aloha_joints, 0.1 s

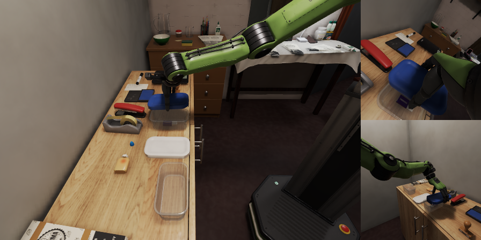R joints 23 42 54 -91 108, 407 -627 903, 6 -7 -100, -62 -79 2, 96, tips 15 -13 122, 21 103 125, 4 97 125, -12 96 121. Torso joints 820. Camera 795 -101 1327, -51 -58 -64, -74 67 -3
[0.402, 0.727, 0.948, -1.596, 1.889, 1.00, 0.015, -0.013, 0.122, 0.021, 0.103, 0.125, 0.004, 0.097, 0.125, -0.012, 0.096, 0.121, 0.820]

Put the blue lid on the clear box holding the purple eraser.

[0.406, 0.686, 0.991, -1.598, 1.907, 0.87, 0.015, -0.001, 0.126, 0.021, 0.098, 0.126, 0.004, 0.093, 0.125, -0.012, 0.096, 0.121, 0.820]
